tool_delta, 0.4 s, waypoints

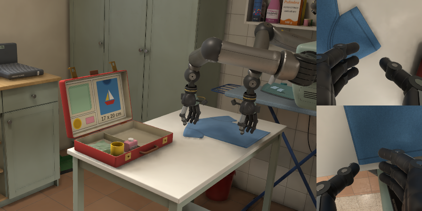R 447 583 1650, 0 100 1, 68 0 73, 30, tips 0 -25 145, 23 23 146, 0 23 147, -23 23 146. L 182 584 1739, 0 100 1, -67 0 -74, 32, tips 0 26 145, 23 -24 147, 0 -24 147, -23 -24 147. Base. Camera 662, 2 28 96, 100 -6 0

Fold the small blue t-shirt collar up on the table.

R489492505500500490501t500500500i500500500m500500500r500500500 L502502504499501491499t500500500i500499500m500500500r500500500 B500500500
